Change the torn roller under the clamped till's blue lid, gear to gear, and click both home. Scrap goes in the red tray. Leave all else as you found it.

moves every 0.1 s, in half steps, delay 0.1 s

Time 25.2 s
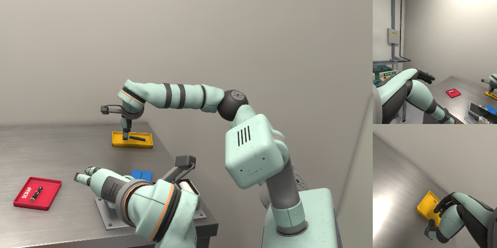C524 R475673609499600500496500600009t514524590i515555592m505536562e551634599 L484611434505554584597518483081t513510603i518411604m503411605e526656361

R536512555500528500500
R528512539500522500500
R517508523502514498500
R508502510
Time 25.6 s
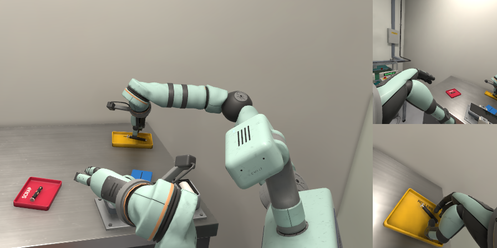C524 R482677621500600500517500598009t514524590i515555592m505536562e554636602 L484611434505554584597518483081t513510603i518411604m503411605e526656361

R504498502
hold
hold
R506508502498500502500
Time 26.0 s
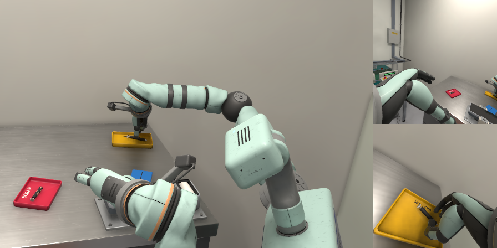C524 R483678622500600501520499598009t514524590i515555592m505536562e554636602 L484611434505554584597518483081t513510603i518411604m503411605e526656361

R508518504
R506520504
R504518502
R504508500
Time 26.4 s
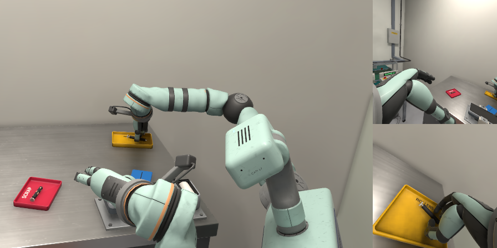C524 R484682623500600500520500598009t514524590i515555592m505536562e555638603 L484611434505554584597518483081t513510603i518411604m503411605e526656361

R502500498
hold
hold
Rt501503500i500497500
Rt500505500i500495500
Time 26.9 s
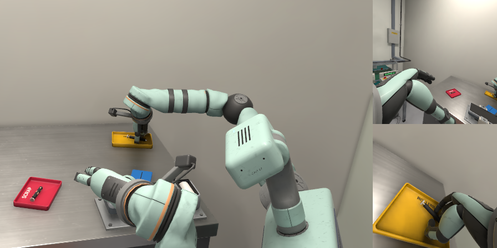C524 R484683623500600500520500598009t514524590i515555592m505536562e555638603 L484611434505554584597518483081t513510603i518411604m503411605e526656361

Ri500495500
Rt500503500i500495500
Ri500495500
Ri500495500
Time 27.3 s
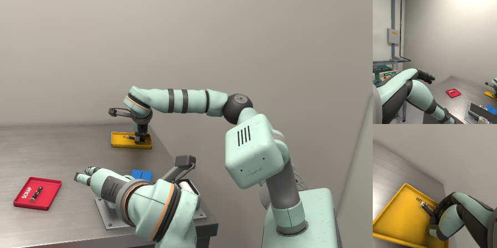C524 R484683623500600500520500598001t514529590i515549592m505536562e555638603 L484611434505554584597518483081t513510603i518411604m503411605e526656361

Rt500498500i500499500
Rt500500499i500499499m500500499
Rm500500498
R502494500t500503499i500497499m500500497
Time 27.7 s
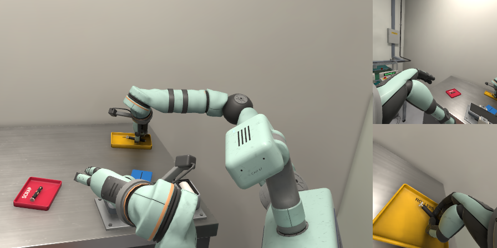C524 R484683623500600500520500598002t514528590i515547592m505536562e555638603 L484611434505554584597518483081t513510603i518411604m503411605e526656361

R504488500
R504482500m500500497
R502478498500498500500
R501476486500492500500t501503499
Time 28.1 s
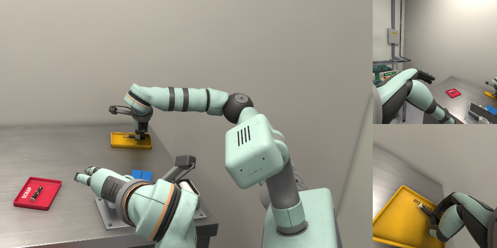C524 R484680623500600500520500598000t514528590i516546592m505537559e555638603 L484611434505554584597518483081t513510603i518411604m503411605e526656361

R503474472500484500500
R502468454500474500500
R499466438500466500500
R499466432500462500500
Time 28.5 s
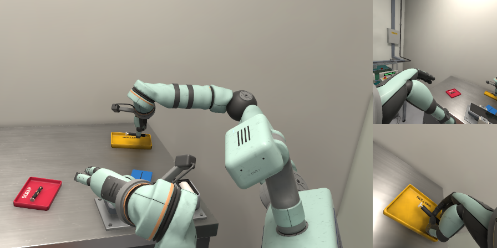C524 R484675615500600500504500600000t515529590i516546592m505536558e558635603 L484611434505554584597518483081t513510603i518411604m503411605e526656361

R501468432498462500500
R501470432498464500500
R499472430498464500500
R499472428500462500500
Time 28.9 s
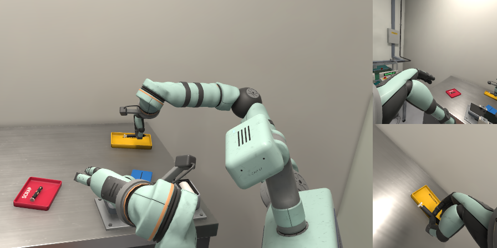C524 R484668599500600500475500597000t515529590i515546592m505536558e560632603 L484611434505554584597518483081t513510603i518411604m503411605e526656361

R501474428500462500500
R501474428498462500500
R499476430498462500500
R501476430498464500500
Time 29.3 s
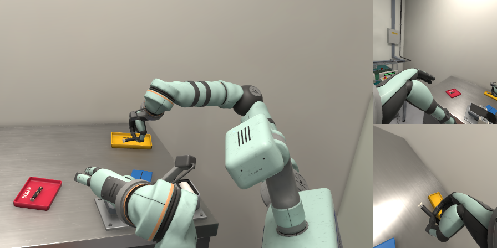C524 R483663583500600500448500585000t515529590i515546592m505536558e560630601 L484611434505554584597518483081t513510603i518411604m503411605e526656361

R501478428498464500500
R499480432500464500500
R500482440500468500500
R502488454498476500500
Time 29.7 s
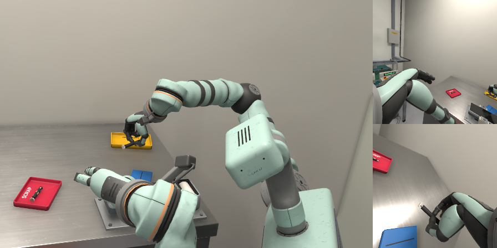C524 R483659568500600500427500568000t515529590i515546592m505536558e558628599 L484611434505554584597518483081t513510603i518411604m503411605e526656361

R503494472498486500500
R502496488498494500500
hold
hold
